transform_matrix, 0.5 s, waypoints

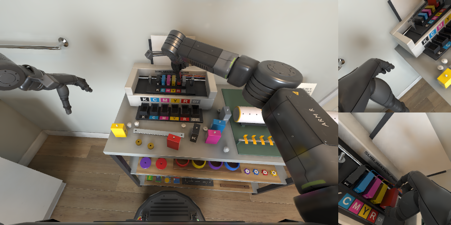R 642 -47 153, -2 -20 -98, 100 -7 -1, 29, tips 15 17 124, 16 76 126, 6 45 62, -10 43 55, -22 42 51. L 438 342 192, 0 0 -100, -97 25 0, 96, tips 15 12 123, 21 -106 124, 4 -106 125, -13 -107 122, -28 -104 102. Base. Head 0 50. Camera 81 3 563, 62 0 -78, 0 -100 0
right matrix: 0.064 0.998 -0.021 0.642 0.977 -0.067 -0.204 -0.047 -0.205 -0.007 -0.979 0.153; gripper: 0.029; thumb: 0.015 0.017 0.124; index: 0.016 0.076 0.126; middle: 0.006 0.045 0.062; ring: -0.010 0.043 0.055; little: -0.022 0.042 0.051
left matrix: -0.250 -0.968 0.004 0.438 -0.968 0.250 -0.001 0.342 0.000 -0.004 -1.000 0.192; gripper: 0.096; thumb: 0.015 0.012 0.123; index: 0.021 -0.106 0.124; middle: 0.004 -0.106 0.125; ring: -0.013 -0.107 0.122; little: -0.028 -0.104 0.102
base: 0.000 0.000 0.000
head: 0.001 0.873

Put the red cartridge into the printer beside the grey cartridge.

right matrix: 0.063 0.998 -0.026 0.642 0.977 -0.067 -0.204 -0.047 -0.205 -0.012 -0.979 0.141; gripper: 0.013; thumb: 0.017 0.035 0.121; index: 0.017 0.058 0.122; ring: -0.010 0.044 0.055; little: -0.021 0.041 0.051
left matrix: -0.250 -0.968 0.004 0.438 -0.968 0.250 -0.002 0.341 0.001 -0.004 -1.000 0.193
head: 0.000 0.867
